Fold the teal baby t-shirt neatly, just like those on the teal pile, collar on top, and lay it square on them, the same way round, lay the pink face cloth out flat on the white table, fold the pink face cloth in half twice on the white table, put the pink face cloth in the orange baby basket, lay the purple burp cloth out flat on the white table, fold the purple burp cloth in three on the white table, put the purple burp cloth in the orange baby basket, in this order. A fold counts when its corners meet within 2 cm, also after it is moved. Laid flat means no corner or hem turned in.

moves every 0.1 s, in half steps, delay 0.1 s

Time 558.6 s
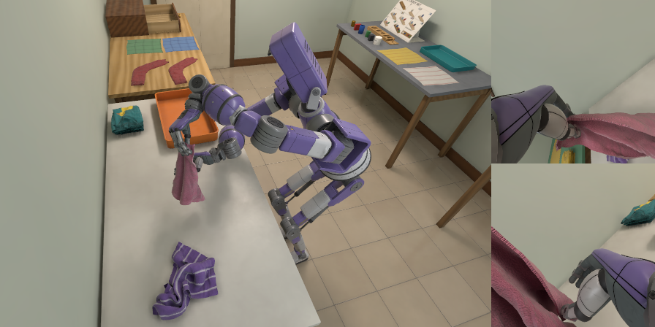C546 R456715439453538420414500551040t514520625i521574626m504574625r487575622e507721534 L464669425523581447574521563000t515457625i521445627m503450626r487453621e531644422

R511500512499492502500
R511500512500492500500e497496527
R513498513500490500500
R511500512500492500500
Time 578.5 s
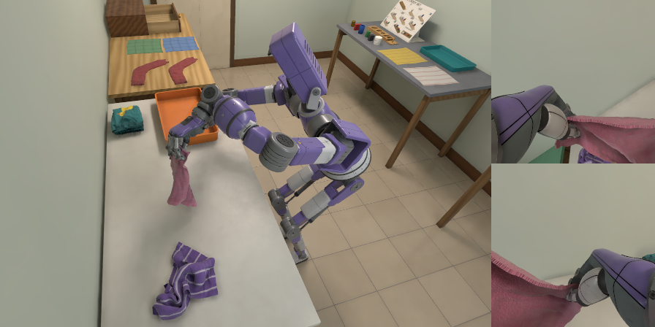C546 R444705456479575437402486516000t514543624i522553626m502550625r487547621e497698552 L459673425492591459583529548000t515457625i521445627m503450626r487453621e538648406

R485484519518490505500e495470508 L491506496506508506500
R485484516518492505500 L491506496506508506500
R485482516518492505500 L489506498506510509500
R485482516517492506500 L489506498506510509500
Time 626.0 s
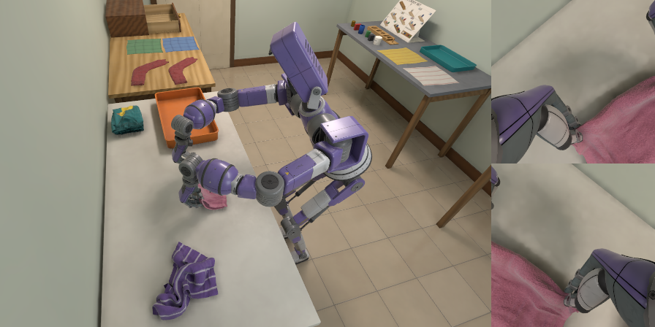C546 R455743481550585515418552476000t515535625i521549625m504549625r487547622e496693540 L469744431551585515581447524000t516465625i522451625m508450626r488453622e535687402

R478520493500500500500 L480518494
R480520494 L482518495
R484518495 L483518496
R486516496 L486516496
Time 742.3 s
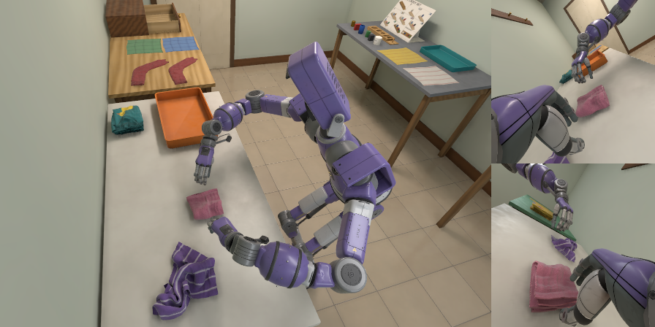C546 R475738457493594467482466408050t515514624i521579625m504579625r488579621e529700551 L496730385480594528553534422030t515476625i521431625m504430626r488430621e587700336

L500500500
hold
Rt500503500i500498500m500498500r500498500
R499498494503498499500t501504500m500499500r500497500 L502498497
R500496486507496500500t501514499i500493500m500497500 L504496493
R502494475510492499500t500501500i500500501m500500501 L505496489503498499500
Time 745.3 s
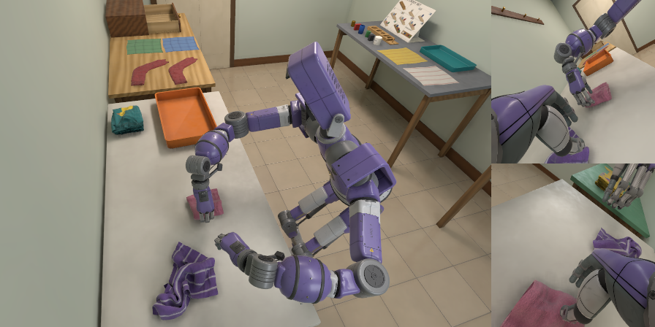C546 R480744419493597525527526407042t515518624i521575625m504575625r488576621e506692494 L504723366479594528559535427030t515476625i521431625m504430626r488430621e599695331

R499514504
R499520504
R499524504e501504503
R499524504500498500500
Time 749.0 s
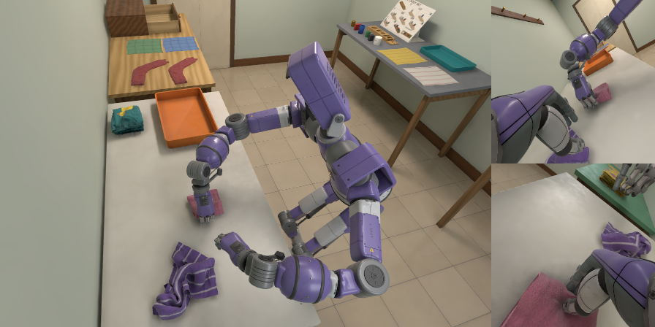C546 R480753421492597525528526407014t515528625i521558626m504557626r488560621e507696495 L504723366479594528559535427030t515476625i521431625m504430626r488430621e599695331

Ri500492499m500494499r500496500
Ri500493498m500494499r500496500
R499504502i500493498m500495500r500496500
Rt500505499i500497499m500499499r500494500
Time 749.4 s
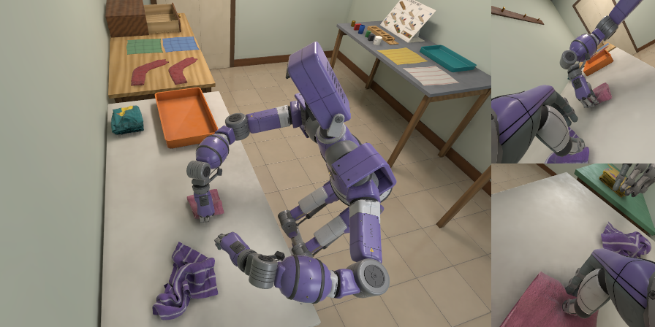C546 R480753421492597525528526407009t515527625i521551626m504551626r488555621e507696495 L504723366479594528559535427030t515476625i521431625m504430626r488430621e599695331

R497502501t502518495i499492497m501497497r500492500
Rt503530490i498485494m501493496
Rt504536485i498480490m501491495
R500502500
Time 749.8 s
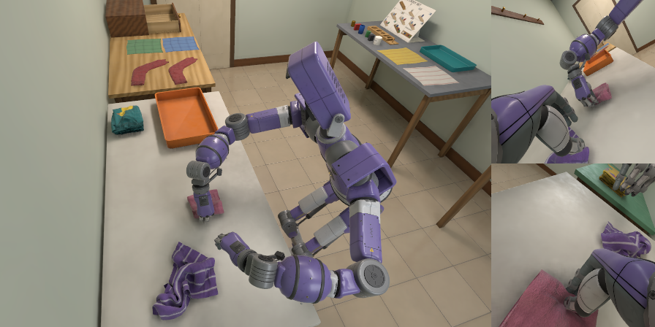C546 R480753421492597525528526407001t515533624i522549625m504549625r487548622e507696495 L504723366479594528559535427030t515476625i521431625m504430626r488430621e599695331

Rt504533485i497480490m500490495
hold
hold
Rt505533485i497479489m503490496
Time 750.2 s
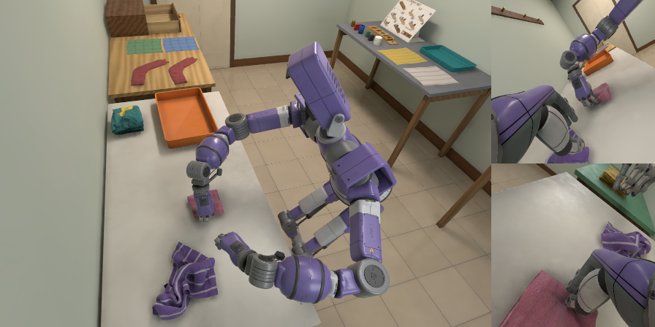C546 R480753421492597525528526407000t515535624i522549625m502548625r488547621e507696495 L504723366479594528559535427030t515476625i521431625m504430626r488430621e599695331

hold
Rm503490495
Rt505534484m503489494
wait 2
R500492500
R502484501
R501474506503502499500t504533485
R500468507504502501500
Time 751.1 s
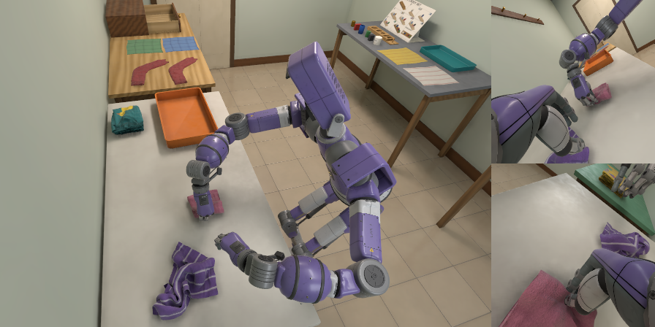C546 R480751421492597525528526407000t515536624i522549625m503548625r488547621e507695495 L504723366479594528559535427030t515476625i521431625m504430626r488430621e599695331

R498462511
R496460514502500501500
R494458520
R495458523503500499500
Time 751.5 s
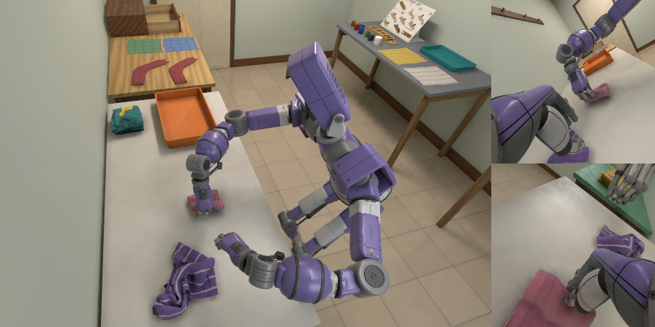C546 R479744423492596527527528408000t515536624i522549625m503548626r488547621e506692497 L504723366479594528559535427030t515476625i521431625m504430626r488430621e599695331

R493460526
R494464527503500499500
R494464527502500501500
R495464530
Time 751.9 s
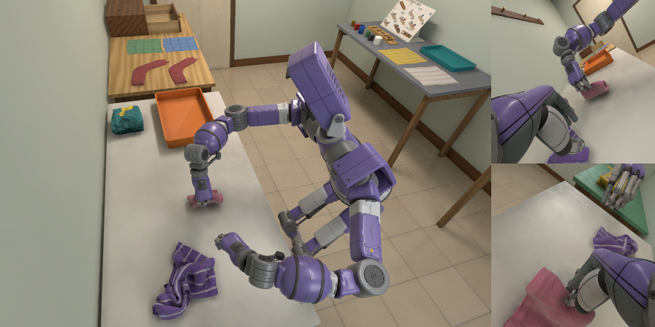C546 R478736428492596528527529408000t515536624i522549625m503548626r488547621e506688501 L504723366479594528559535427030t515476625i521431625m504430626r488430621e599695331

R494466532502500501500e498474525
R494468532503500499500e499476523
R495468530503500499500
R495466533
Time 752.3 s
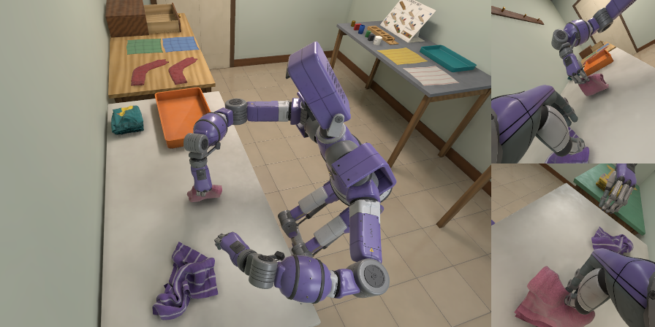C546 R477728435491595529527530408000t515536624i522549625m503548626r488547621e505683506 L504723366479594528559535427030t515476625i521431625m504430626r488430621e599695331

R494466534
R494470534
R496470536
R495470537
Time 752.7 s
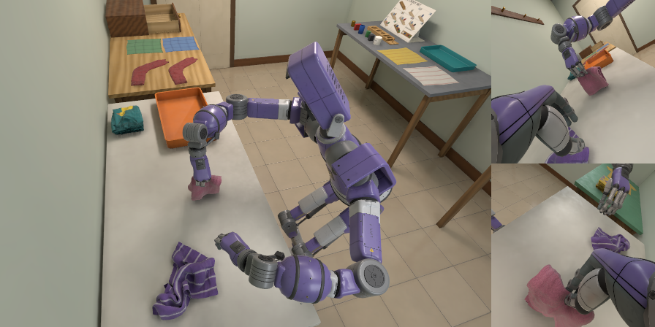C546 R476722442491595530527531409000t515536624i522549625m503548626r488547621e506681511 L504723366479594528559535427030t515476625i521431625m504430626r488430621e599695331

R496470536
R495468533
R495466533
R495466530
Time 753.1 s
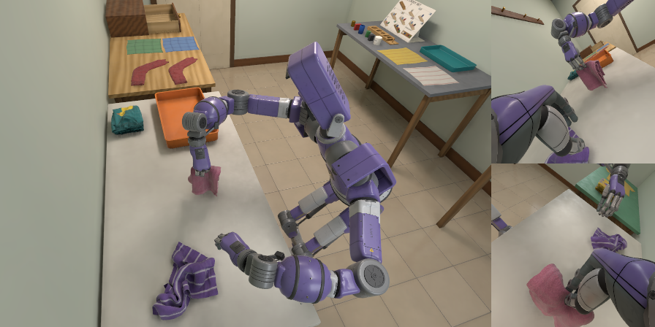C546 R475715449492595530527531409000t515536624i522549625m503548626r488547621e507678517 L504723366479594528559535427030t515476625i521431625m504430626r488430621e599695331

R496464528
R495462526
R497464522
R498470518
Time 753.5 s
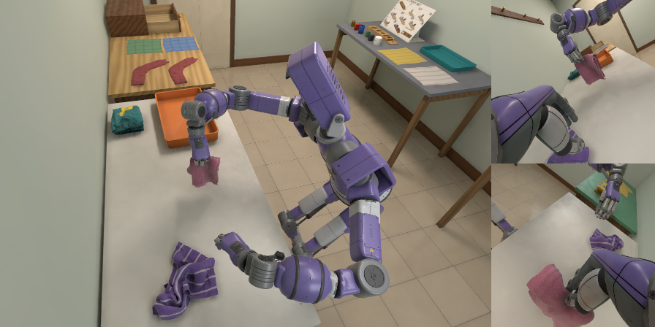C546 R474708455492595530527531409000t515536624i522549625m503548626r488547621e507675520 L504723366479594528559535427030t515476625i521431625m504430626r488430621e599695331

R498476513e503482507
R499482509
hold
R501498503
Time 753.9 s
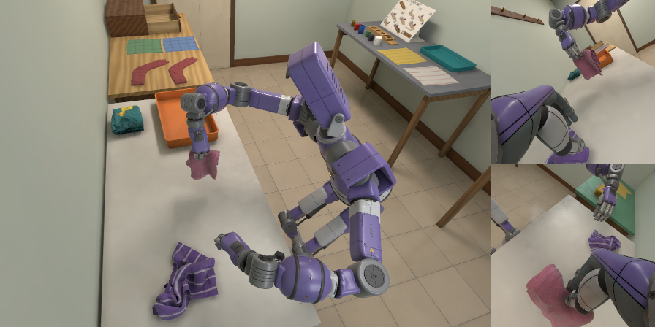C546 R474702458492595530527531409000t515536624i522549625m503548626r488547621e508672521 L504722366479594528559535427030t515476625i521431625m504430626r488430621e599694331

hold
R500500500
hold
hold
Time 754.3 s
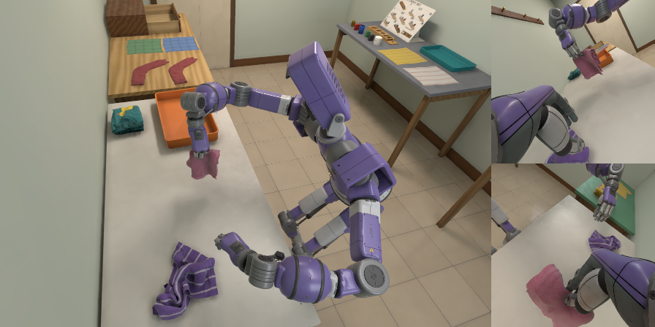C546 R474702459492595530527531409000t515536624i522549625m503548626r488547621e508672522 L504723366479594528559535427030t515476625i521431625m504430626r488430621e599694331

hold
hold
hold
hold
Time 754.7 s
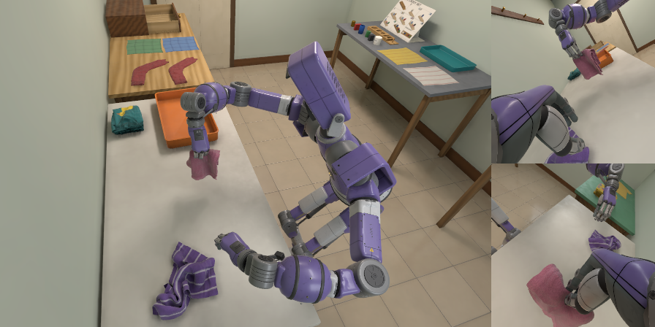C546 R474702459492595530527531409000t515536624i522549625m503548626r488547621e508672521 L504723366479594528559535427030t515476625i521431625m504430626r488430621e599694331

hold
hold
hold
hold
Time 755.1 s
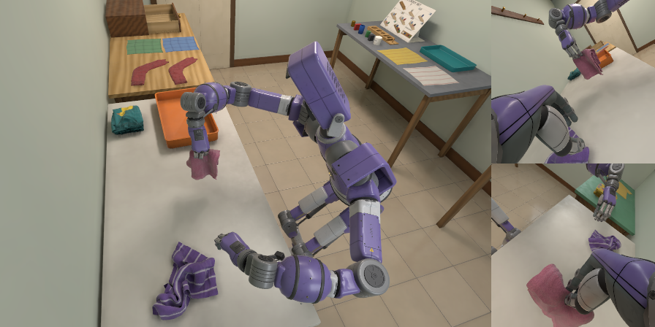C546 R474702458492595530527531409000t515536624i522549625m503548626r488547621e508672521 L504723366479594528559535427030t515476625i521431625m504430626r488430621e599694331

hold
hold
hold
hold
